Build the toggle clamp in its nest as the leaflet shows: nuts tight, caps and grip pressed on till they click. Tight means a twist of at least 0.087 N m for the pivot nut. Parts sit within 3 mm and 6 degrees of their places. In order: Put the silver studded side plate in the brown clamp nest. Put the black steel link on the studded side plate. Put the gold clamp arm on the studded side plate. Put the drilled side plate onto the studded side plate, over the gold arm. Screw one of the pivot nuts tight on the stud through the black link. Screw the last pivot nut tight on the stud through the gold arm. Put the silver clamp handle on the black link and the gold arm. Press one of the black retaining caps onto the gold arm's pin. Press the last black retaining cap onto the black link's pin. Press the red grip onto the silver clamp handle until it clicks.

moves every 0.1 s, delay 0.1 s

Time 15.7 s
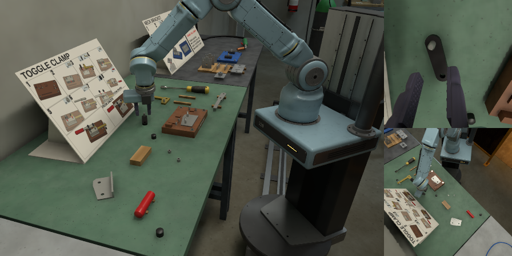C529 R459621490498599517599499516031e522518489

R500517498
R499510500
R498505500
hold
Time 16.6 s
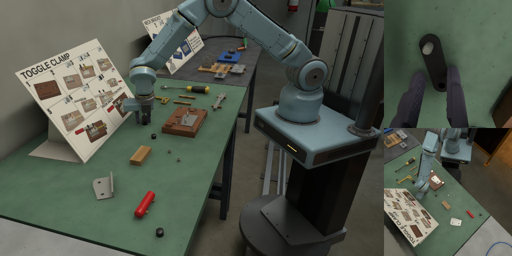C529 R459628489498599516599499517022e519523488

hold
hold
hold
hold
R500493500
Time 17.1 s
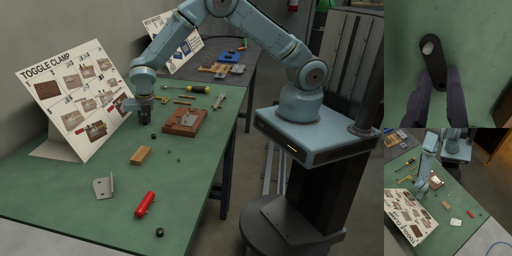C529 R459628489498599516599499517019e519523488

R500484500500499500500
R503472499500491500500
R509465497500481500500
R519467493500472500500
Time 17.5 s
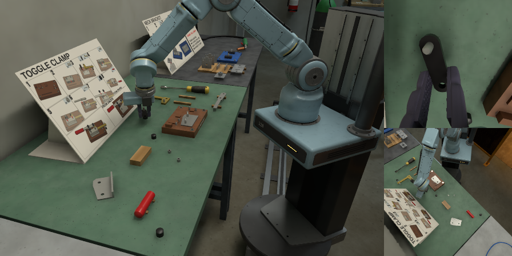C529 R460619488496599516597499526019e522519489

R528477490500467500500
R533487489500464500500
R536494488500462500500
R537499487500463500500
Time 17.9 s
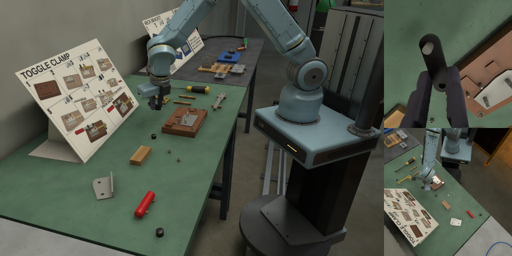C529 R472610484488599513572500570019e534506493

R537501487500465500500
R534503488500471500500
R528505490500479500500
R519507493500487500500
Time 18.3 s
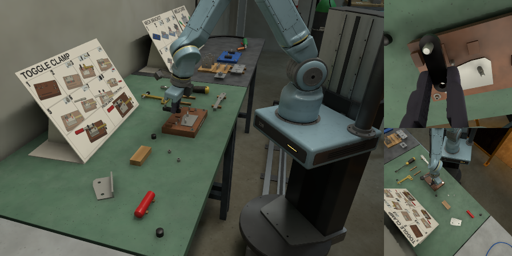C529 R488611479483598506531499595019e543499496

R510506497500493500500
R504504499
hold
hold
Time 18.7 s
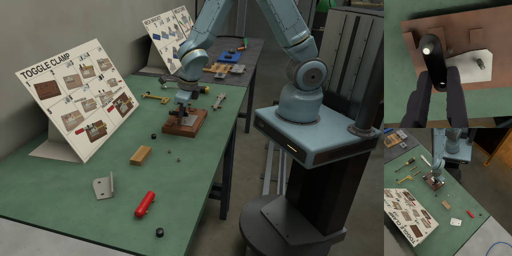C529 R492613478483598505522499598019e544498496

hold
R500501500499500500500
R500503501498499500500
R500504501
R500504500
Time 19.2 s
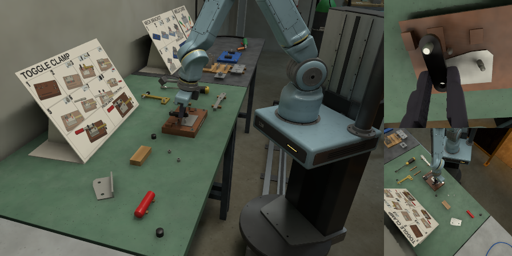C529 R492614478483598503521501598019e544498497

R500505499
R500505500
R500505501
R500505500
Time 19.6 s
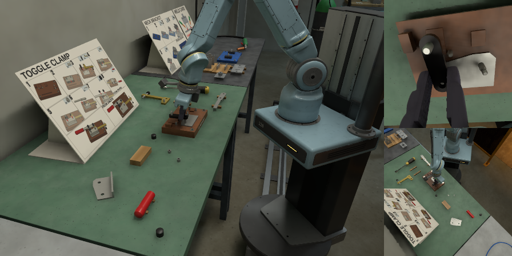C529 R492616478483598503521501598019e542499497

R500505500
R500504500
R501504500
R500505500
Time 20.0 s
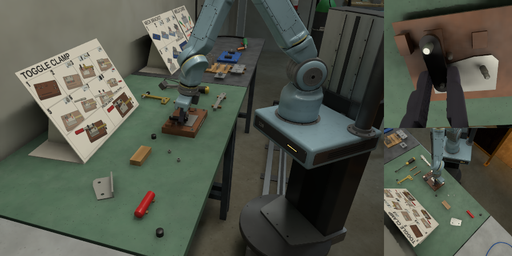C529 R492618478483598503521501598019e541500496

R500505500
R500505500
R500504501
hold
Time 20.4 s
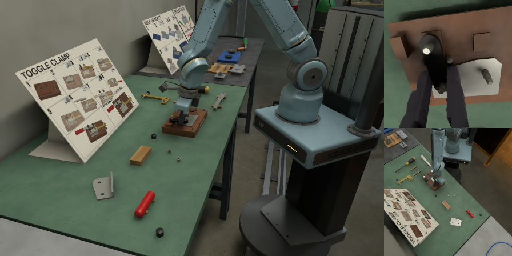C529 R492621478483598503521501598019e540501495

hold
R500501500500500500514
R500501500500500500507
hold
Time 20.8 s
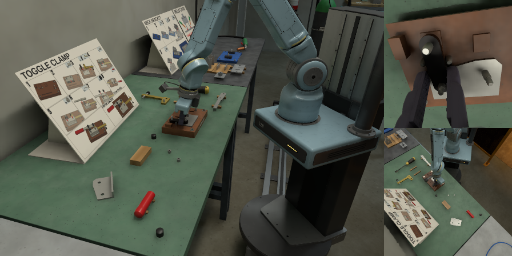C529 R492621478483598503521501598028e539501495

hold
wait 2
R500499501
R500497502
R500490501e508494501
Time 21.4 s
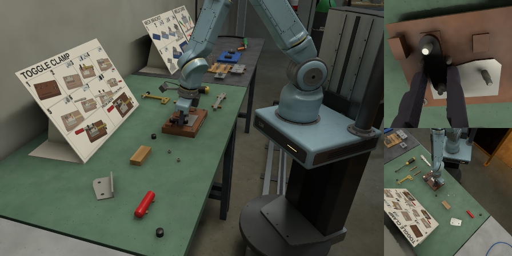C529 R492621479483598503521501598026e539501495

R500484502500503500500
R497477510500514500500
R493474521499528499500
R490480528499537498500
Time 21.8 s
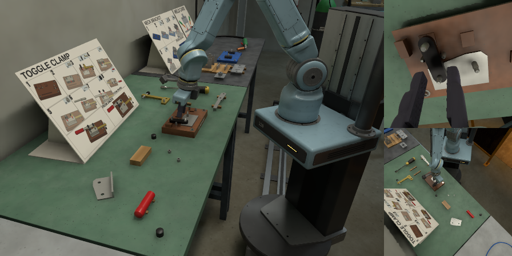C529 R491613482483599505535501594026e544498496

R489491532499542497500
R489497532498545498500
R491499531498545498500
R491500529498546499500
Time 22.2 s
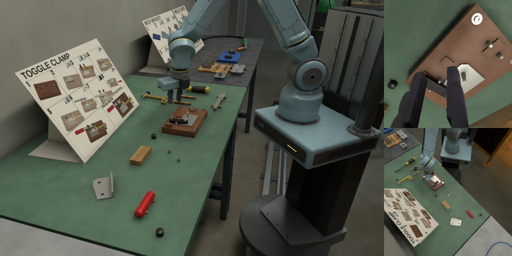C529 R486609495492599510584502554026e545498498

R490501527498546499500
R491500526498545500500
R492500526498545500500
R491500525497546501500
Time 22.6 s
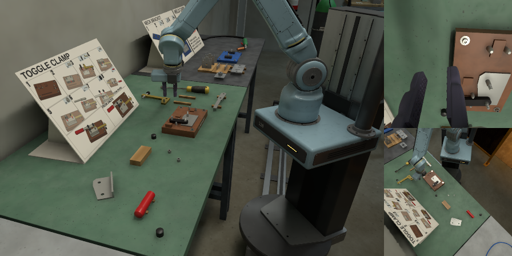C529 R482609507500600509599501488026e540501500

R491500525497546501504
R491500526498546502500
R490500526499545502500
R489500527499545502497e489509500
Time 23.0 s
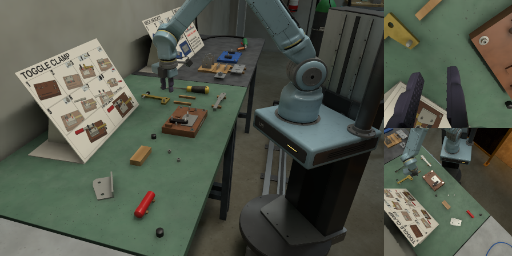C529 R478609518502600503568501427030e536504502

R489501529499545503500e489510500
R489503530499544503500e487511502
R488506531499542503500
R489513527500536503500
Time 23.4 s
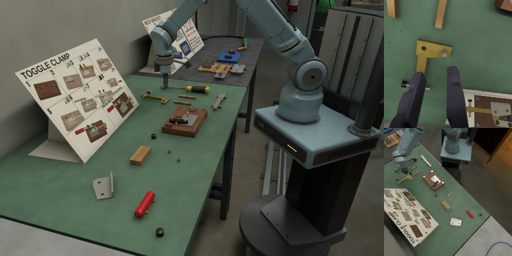C529 R473609530500600500508500400027e531508502

R492517522501529502500
R495515512501519501500
R498512505500511501500
hold
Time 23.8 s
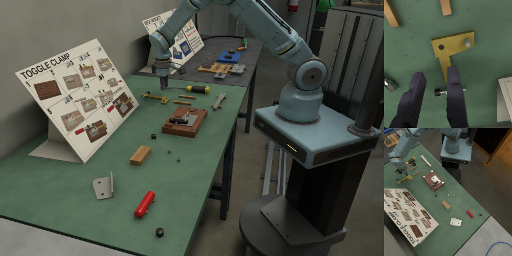C529 R470616538498600501470500405027e525514503

R500502501
hold
hold
R496503500
R491506501
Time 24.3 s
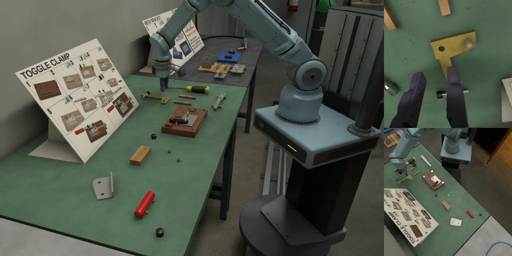C529 R469617538497600501468500405027e524515504

R485513503
R483518504
R488521503
R495519501
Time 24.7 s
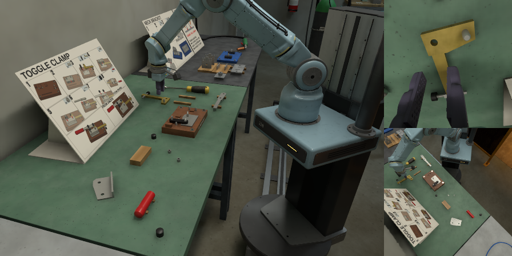C529 R464622539497600501468500405027e519521505

R499512501
R500506502
hold
hold
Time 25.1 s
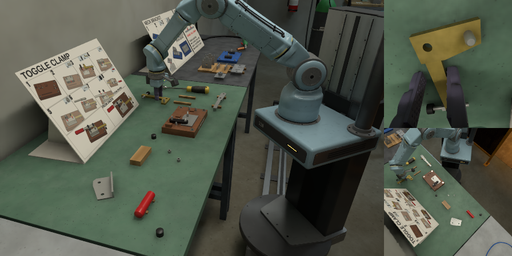C529 R463628540497600501468500405027e517525506

R500500500500500500473
hold
hold
hold
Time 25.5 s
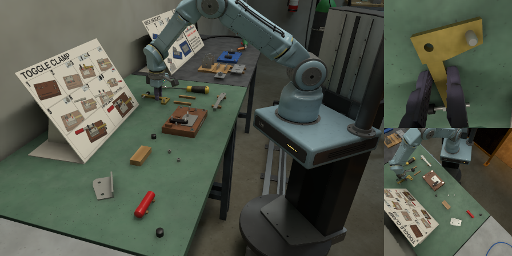C529 R463628540497600501468500405016e517525506

hold
hold
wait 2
R500492500
R501482499500501500500
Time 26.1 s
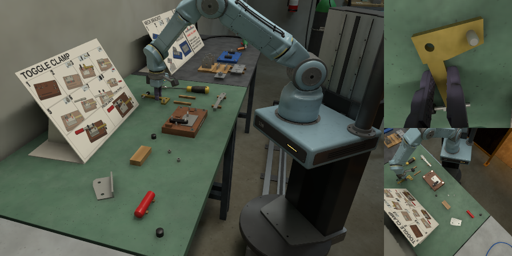C529 R463628540497600501468500405015e517525506

R505468494500509500500
R510460487500520500500
R519466476500529499500
R526479467500535499500
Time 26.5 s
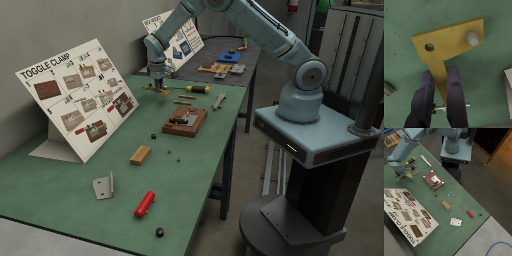C529 R465616537497600501454500411015e522518502

R529491462500539499500
R530496462499541500500
R530499462499541500500e517493457
R530500462499541499500e518496457
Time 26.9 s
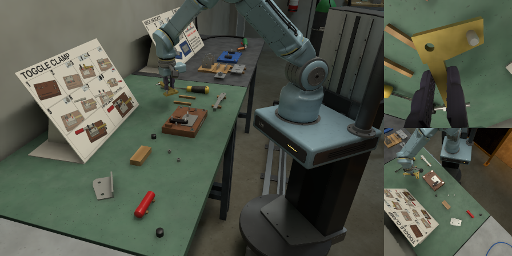C529 R477610522499600502414500450015e531510485

R530501460500540499500
R530501462500537500500
R527503466499529500500
R522505472499521500500
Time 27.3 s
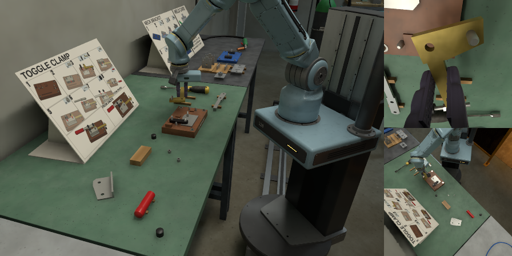C529 R490611506500600501400500506015e540508467

R515507481500513500500
R508508490500507500500
R503505497500503500500
hold
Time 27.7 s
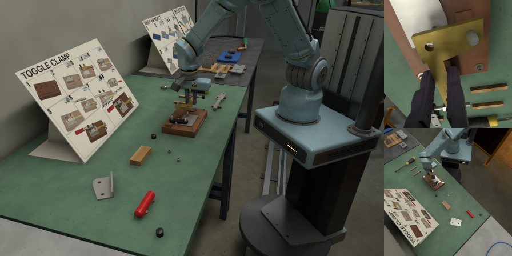C529 R497614497500600500404500529015e544508460

R500500499
hold
R500500500
hold
